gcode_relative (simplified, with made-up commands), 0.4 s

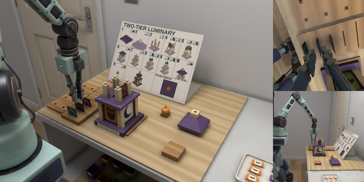R 408 188 901, 0 0 -100, 100 0 0, 17. Base. Camera -156 -507 1447, 69 50 -53, 57 -82 -3

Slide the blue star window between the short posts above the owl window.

G91 G1 X3.5 Y1.1 Z-24.4
